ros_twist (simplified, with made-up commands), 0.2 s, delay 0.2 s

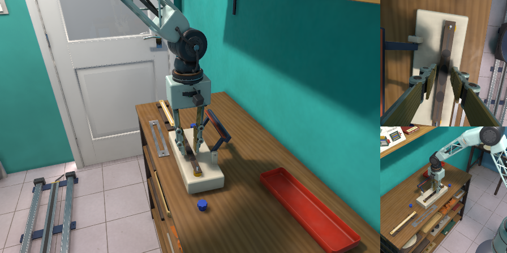R 754 122 93, 0 0 -100, -100 5 0, 35. Camera 540 -580 613, 25 82 -52, 95 -31 -2

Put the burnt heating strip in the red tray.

twist: {linear: {x: 0.000, y: 0.000, z: 0.000}, angular: {x: 0.00, y: 0.00, z: 0.00}}
gripper: {position: 0.035}
